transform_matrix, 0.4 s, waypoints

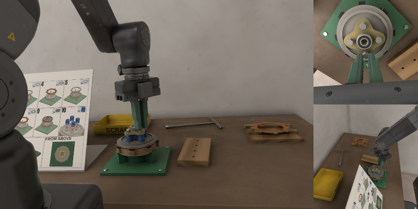R 418 -145 937, 0 1 -100, 72 -70 -1, 9. Base. Camera -218 -307 1128, 96 17 -21, 16 -98 -8
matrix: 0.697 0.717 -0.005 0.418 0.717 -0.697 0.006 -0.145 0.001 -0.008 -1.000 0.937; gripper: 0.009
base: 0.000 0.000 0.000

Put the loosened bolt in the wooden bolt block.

matrix: 0.264 0.965 -0.001 0.420 0.965 -0.264 0.000 -0.146 0.000 -0.001 -1.000 0.937; gripper: 0.001
